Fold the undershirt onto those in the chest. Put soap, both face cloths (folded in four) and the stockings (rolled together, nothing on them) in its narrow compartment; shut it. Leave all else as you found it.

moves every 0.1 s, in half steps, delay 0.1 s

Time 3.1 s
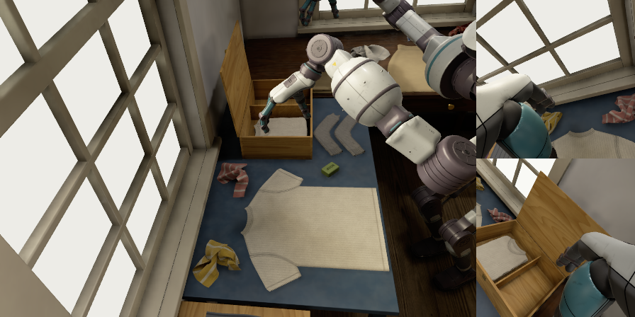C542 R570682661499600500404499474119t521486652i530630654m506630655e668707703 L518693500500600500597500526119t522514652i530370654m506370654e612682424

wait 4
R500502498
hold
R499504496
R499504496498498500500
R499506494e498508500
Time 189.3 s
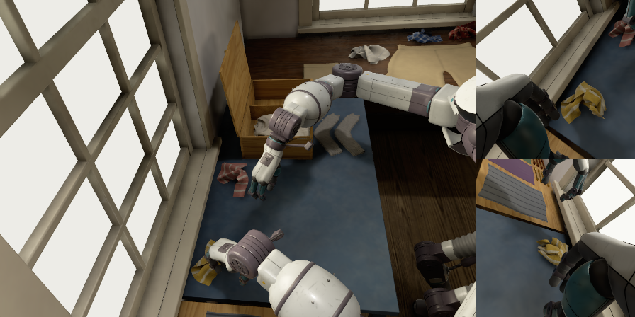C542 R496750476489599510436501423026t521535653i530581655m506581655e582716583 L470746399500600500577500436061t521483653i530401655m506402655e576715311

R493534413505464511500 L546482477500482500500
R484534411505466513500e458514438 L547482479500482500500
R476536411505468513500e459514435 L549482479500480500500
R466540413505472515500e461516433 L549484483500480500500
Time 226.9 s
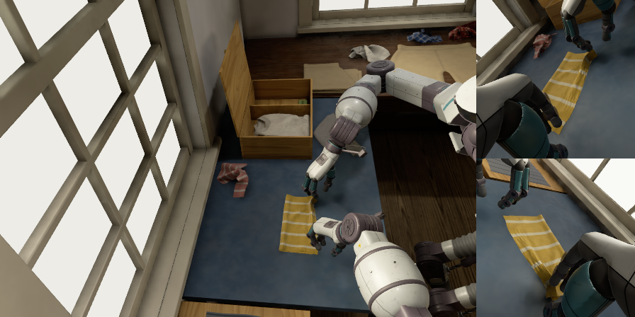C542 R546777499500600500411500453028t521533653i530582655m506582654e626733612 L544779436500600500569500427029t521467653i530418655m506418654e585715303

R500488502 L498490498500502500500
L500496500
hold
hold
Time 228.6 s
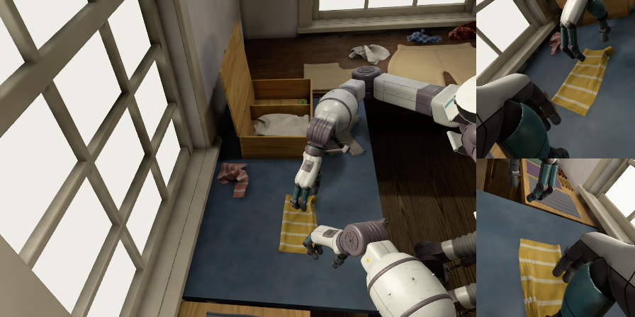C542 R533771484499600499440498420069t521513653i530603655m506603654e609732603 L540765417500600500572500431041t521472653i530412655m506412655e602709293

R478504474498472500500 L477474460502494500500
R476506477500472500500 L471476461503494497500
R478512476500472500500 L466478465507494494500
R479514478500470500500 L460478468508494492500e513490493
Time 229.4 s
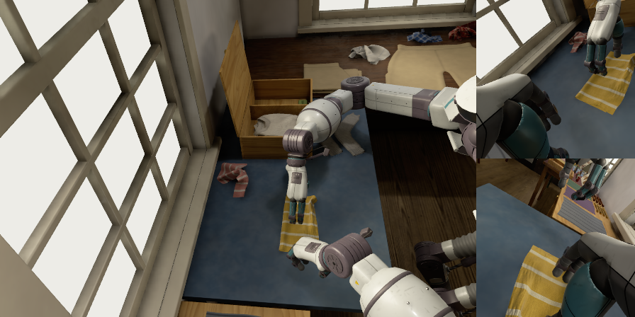C542 R524776475499600497476497403070t521513653i530603655m506603654e596737592 L526756405507599509577500437041t521472653i530412655m506412655e609707289

R492514492500484500500 L475492489507496494500
R494512493500488500500 L482494492505498497500
L489498496
hold
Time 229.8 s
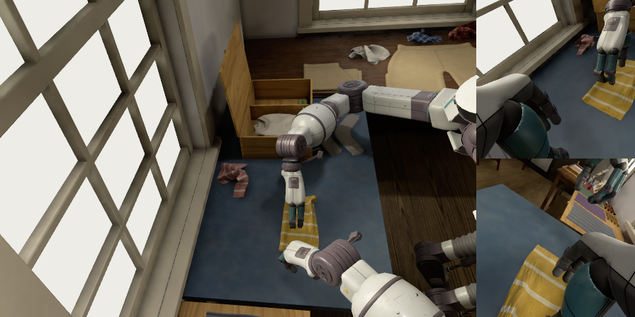C542 R522779474500600497487497401070t521513653i530603655m506603654e593739588 L521755403511598514579500439041t521472653i530412655m506412655e608707290

hold
hold
R500506500
R500512500
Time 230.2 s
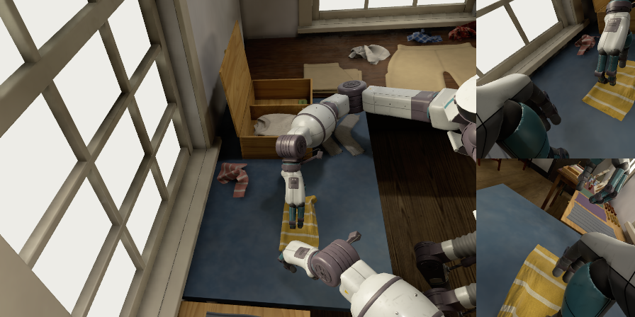C542 R523779474500600497486497401070t521513653i530603655m506603654e592739588 L521755403511598514579500439041t521472653i530412655m506412655e608707290

R502520500
R502524502500502500500
R502526502
R500522500500502500500
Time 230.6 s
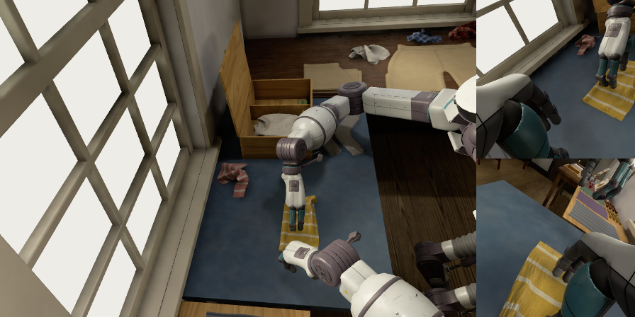C542 R523783474500600498486498401070t521513653i530603655m506603654e593741588 L521755403511598514579500439041t521472653i530412655m506412655e608707290

R500518500
R500514500
hold
R500502500
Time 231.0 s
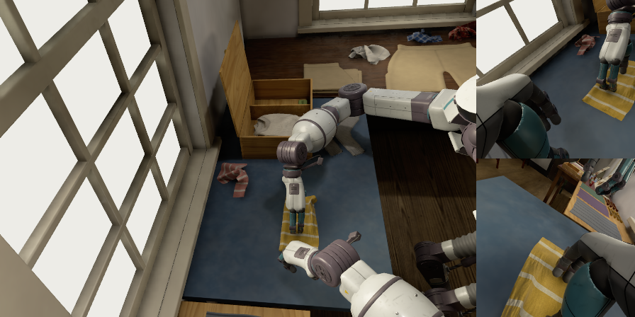C542 R523786474500600498485498401070t521513653i530603655m506603654e594743588 L521755403511598514579500439041t521472653i530412655m506412655e608707290

hold
hold
R500504500
R500506500
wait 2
Rt500506500i500497500m500497500
Rt500507500i500495500m500495500
hold
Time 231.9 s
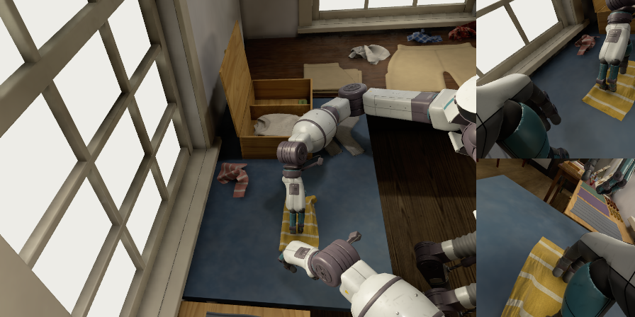C542 R523786474500600498485498401069t521513653i530603655m506603654e593743588 L521755403511598514579500439041t521472653i530412655m506412655e608707290

Ri500495500m500495500
Rt500505500i500495500m500495500
Ri500495500m500495500
R500506500496500501500i500494500m500495500
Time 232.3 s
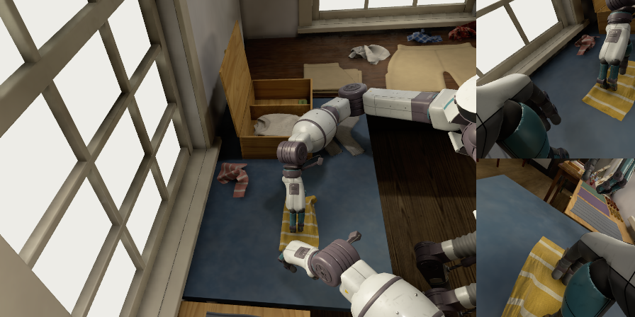C542 R523786474500600498485498401060t521516653i530596655m506596654e594743588 L521755403511598514579500439041t521472653i530412655m506412655e608707290

Rt500505500i500494500m500495500
Ri500494500m500495500
R500506498t500505500i500494500m500495500
Rt500506500i500494500m500495500
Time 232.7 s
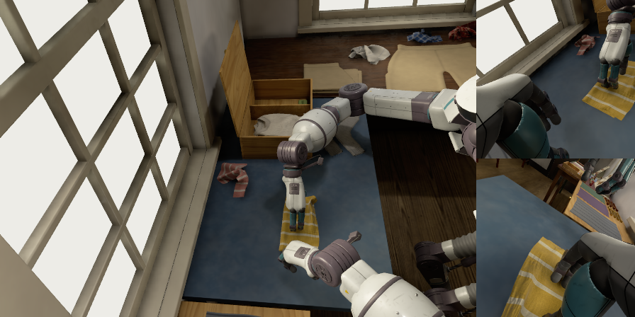C542 R523786474500600498485498401052t521517653i530589655m506590654e594743588 L521755403511598514579500439041t521472653i530412655m506412655e608707290

Ri500494500m500495500
Rt500507500i500494500m500495500
Rt500507500i500494500m500495500
Rt500508500i500494500m500495500
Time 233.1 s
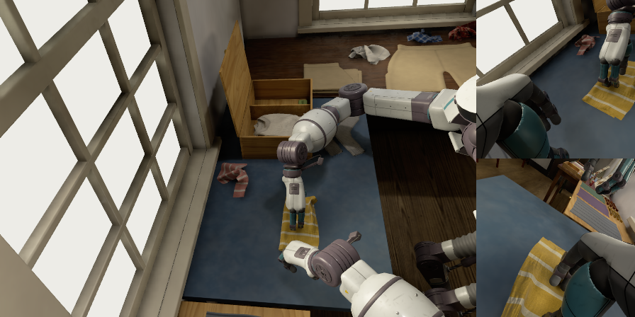C542 R523786474500600498485498401044t521518654i530582655m506584654e594743588 L521755403511598514579500439041t521472653i530412655m506412655e608707290

Rt500508499i500494499m500495500
Rt500509499i500493499m500495500
R500506498496500501500t500509500i500494500m500495500
Rm500495500
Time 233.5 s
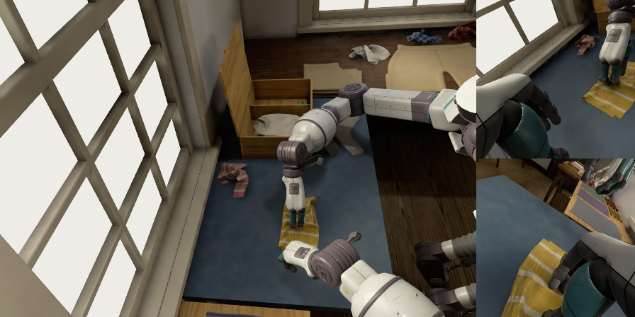C542 R523786474500600498485498401033t521523653i529574654m506578654e594743588 L521755403511598514579500439041t521472653i530412655m506412655e608707290

Rt500508500i500496500m500495500
Rt500509499i500494500m500495500
Rt500510499i500494500m500495500
Rt500510500i500494500m500495500
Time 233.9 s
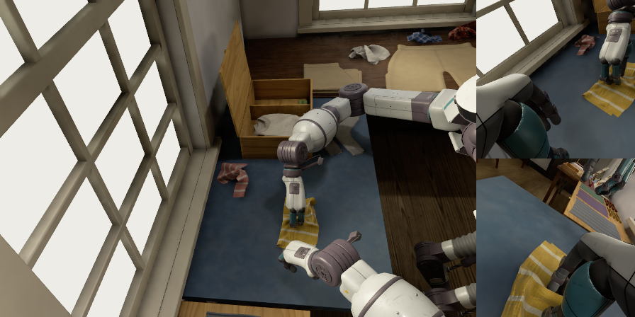C542 R523786474499600497485497401022t521528654i529569655m506572655e594743588 L521755403511598514579500439041t521472653i530412655m506412655e608707290

Ri500494499m500495500
Rt500508500m500495500
Rt501510499m500495500
Rt501511499m500495500
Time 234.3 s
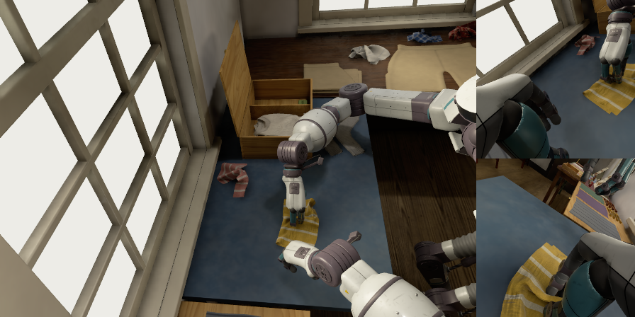C542 R523786474499600497485497401009t521534654i530562654m506566655e594743588 L521755403511598514579500439041t521472653i530412655m506412655e608707290

Rt501511499m500495500
Rt500511499
Rt501511498i500495499m500498499
R500508500t502520494i500488496m500495497
